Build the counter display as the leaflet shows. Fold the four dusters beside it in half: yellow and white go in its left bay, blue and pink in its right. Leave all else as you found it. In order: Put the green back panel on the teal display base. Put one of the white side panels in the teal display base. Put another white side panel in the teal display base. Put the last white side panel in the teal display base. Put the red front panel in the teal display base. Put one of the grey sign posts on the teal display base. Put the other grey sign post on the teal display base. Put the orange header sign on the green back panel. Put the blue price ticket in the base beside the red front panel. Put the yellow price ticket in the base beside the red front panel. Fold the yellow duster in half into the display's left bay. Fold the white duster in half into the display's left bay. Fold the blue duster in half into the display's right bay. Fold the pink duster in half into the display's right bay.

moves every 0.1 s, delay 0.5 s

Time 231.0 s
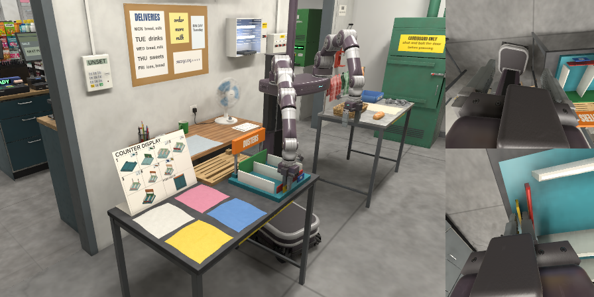C522 R579701605500600499424501565012e581597657 L675640671500600500417500444094e670529716

R500480501
R500480502
R501483502
R501488501
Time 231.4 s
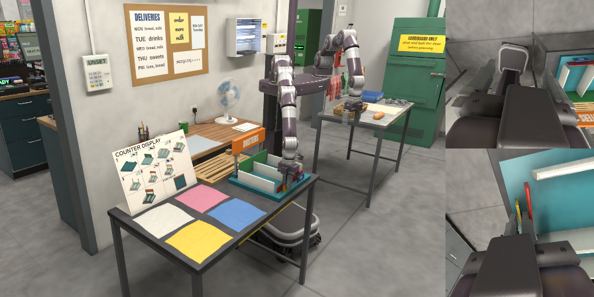C522 R579699605500600498424501565012e581593656 L675640671500600500417500444094e670529716

R500493502
R500496502
hold
hold
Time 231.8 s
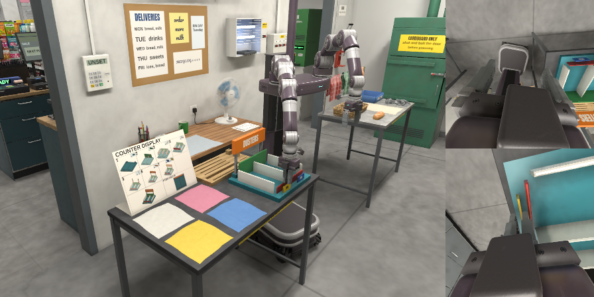C522 R579691605500600498424501565012e581583654 L675640671500600500417500444094e670529716

hold
R501494501 L501500502500500500460
R503487501 L502501503500500500460
R506477501 L505502505500500500463
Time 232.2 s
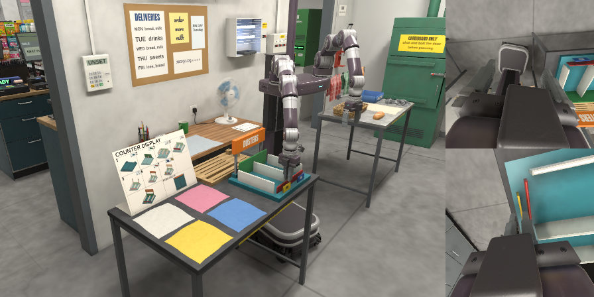C522 R579688605500600499424501565012e581580653 L675640671500600500417500444094e670529716

R509470502501500500528 L507503506
R513465507501498500500 L509504507
R517465513501495500500 L509506507
R521475523500490501500 L510506508
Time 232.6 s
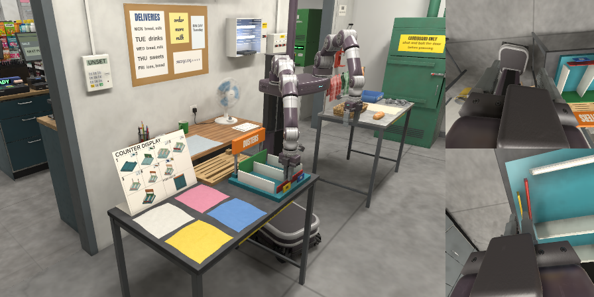C522 R579687605500600498424501565012e581579653 L675640671500600500417500444061e670529716

R525486531498486501500 L510505508
R527492536498483500500 L510505507
R527494538498483500500 L509506507
R527495538498483501500 L509506507
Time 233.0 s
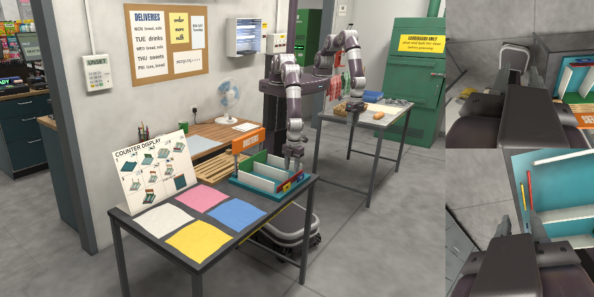C522 R584675606500600499423501564040e584567652 L678642673500600500417500444040e672530716

R527496538498483501500 L510506507
R527495538498482500500 L510506508
R527495538498483500500 L509505508
R527495538498483500500 L509505507
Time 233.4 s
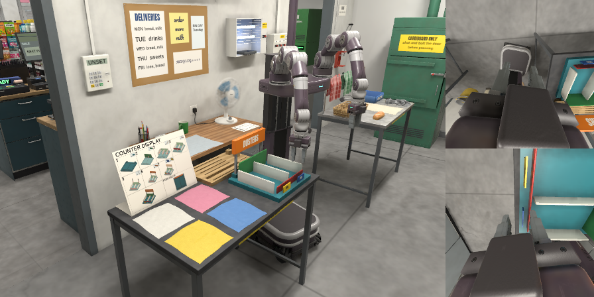C522 R595669619500600496411501546040e591552655 L682645675500600500417500444040e674531716

R528496539498483500500 L510506507
R528496540498483500500 L509506507
R527496540498483500500 L509505508
R527496539498483500500 L510505508
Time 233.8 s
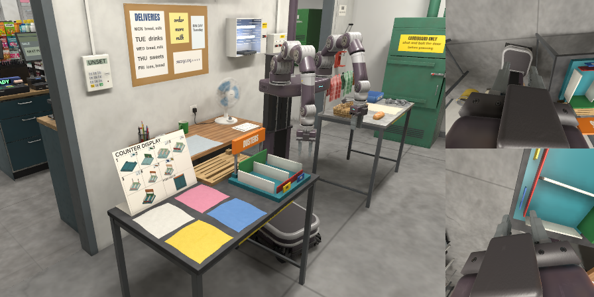C522 R606667634500600492402501522040e600545660 L686648678500600500417500444040e677533716

R527497538498483500500 L510505507
R528497537498485500500 L509506506
R529498537498489499500 L509506506
R530499536498491499500e514502530 L509506507
